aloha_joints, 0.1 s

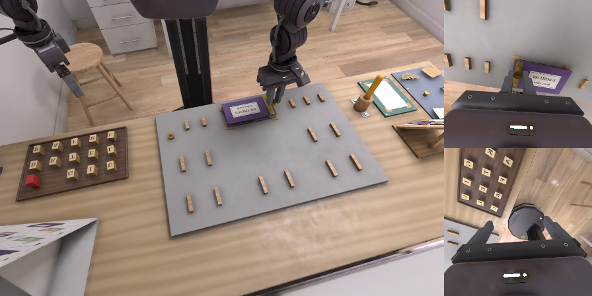R joints 149 66 -141 133 -80 19 -161, 350 -284 184, 0 0 -100, -76 -65 0, 110. L joints 105 73 -114 129 -79 -3 163, 351 285 83, 0 0 -100, 32 -95 1, 19. Torso joints 698. Base. Camera 871 122 629, -54 0 -84, 3 100 -2
[1.839, 1.277, -1.994, 2.251, -1.386, -0.046, 2.851, 0.17, 2.602, 1.153, -2.455, 2.327, -1.396, 0.328, -2.814, 1.00, 0.698, 0.000, 0.000, 0.000]

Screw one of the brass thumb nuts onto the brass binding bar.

[1.802, 1.264, -2.007, 2.234, -1.353, -0.080, 2.867, 0.12, 2.601, 1.153, -2.455, 2.327, -1.396, 0.328, -2.814, 1.00, 0.698, 0.000, 0.000, 0.000]
